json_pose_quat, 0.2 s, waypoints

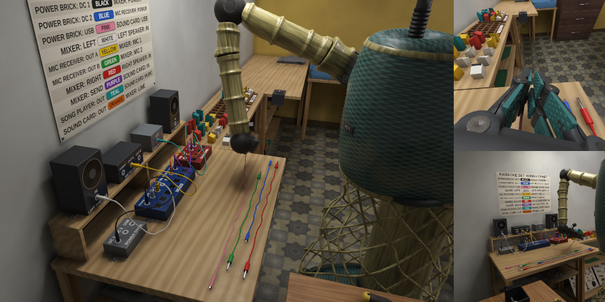R 407 -401 102, -40 -81 -42, -78 54 -30, 7. Base. Camera 741 909 762, -14 -87 -46, -99 15 2
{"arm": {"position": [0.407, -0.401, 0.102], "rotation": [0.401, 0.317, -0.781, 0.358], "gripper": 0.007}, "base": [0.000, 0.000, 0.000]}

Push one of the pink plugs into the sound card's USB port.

{"arm": {"position": [0.435, -0.394, 0.122], "rotation": [0.338, 0.191, -0.838, 0.385], "gripper": 0.000}}
